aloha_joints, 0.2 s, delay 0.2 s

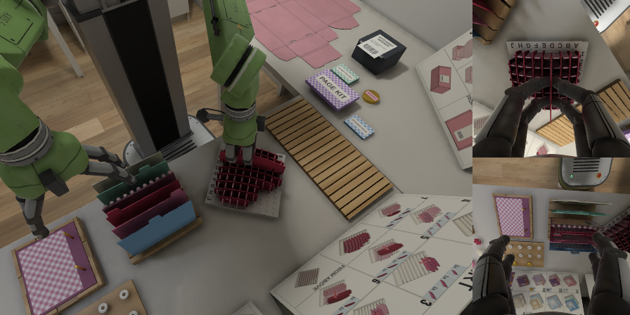R joints 19 -26 87 47 128 138 19, 453 -323 230, 0 0 -100, 0 100 0, 126, tips 18 -74 147, 18 74 147, -18 74 147, -18 -74 147. L joints -29 -7 69 24 26 -100 9, 494 -11 104, 9 4 -100, -63 78 -2, 0, tips 19 5 145, 18 -6 145, -18 -6 146, -18 5 146. Torso joints 838. Base. Camera 737 -251 654, -38 35 -86, 62 78 4
[-0.510, -0.126, 1.212, 0.421, 0.456, -1.743, 0.164, 0.00, 0.019, 0.005, 0.145, 0.018, -0.006, 0.145, -0.018, -0.006, 0.146, -0.018, 0.005, 0.146, 0.326, -0.461, 1.527, 0.815, 2.228, 2.404, 0.332, 1.00, 0.018, -0.074, 0.147, 0.018, 0.074, 0.147, -0.018, 0.074, 0.147, -0.018, -0.074, 0.147, 0.838, 0.000, 0.000, 0.000]

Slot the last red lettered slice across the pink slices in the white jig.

[-0.509, -0.112, 1.180, 0.416, 0.442, -1.713, 0.151, 0.00, 0.019, -0.024, 0.125, 0.018, 0.036, 0.110, -0.018, 0.037, 0.110, -0.018, -0.037, 0.111, 0.326, -0.461, 1.527, 0.815, 2.228, 2.404, 0.332, 1.00, 0.018, -0.074, 0.147, 0.018, 0.074, 0.147, -0.018, 0.074, 0.147, -0.018, -0.074, 0.147, 0.838, 0.000, 0.000, 0.000]
